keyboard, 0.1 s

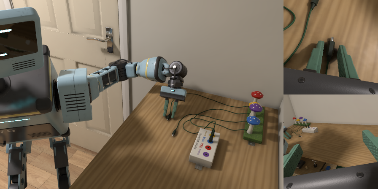R -536 369 413, 100 7 -2, -2 -11 -99, 110. L 125 670 858, -21 76 -62, -95 0 32, 26. Base. Camera 685, 0 55 84, 100 -1 0

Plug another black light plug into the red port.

L> x26
